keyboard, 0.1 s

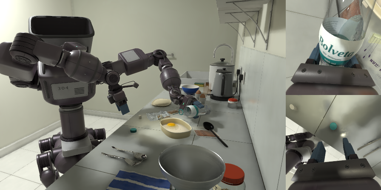R -104 319 928, 28 95 13, 41 1 -91, 52. L 297 376 1032, 62 37 -70, -31 93 22, 60. Camera 449, -1 26 97, 100 2 0

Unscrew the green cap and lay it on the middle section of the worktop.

R> a4 r10 s2 L> a1 i1 l1 x3
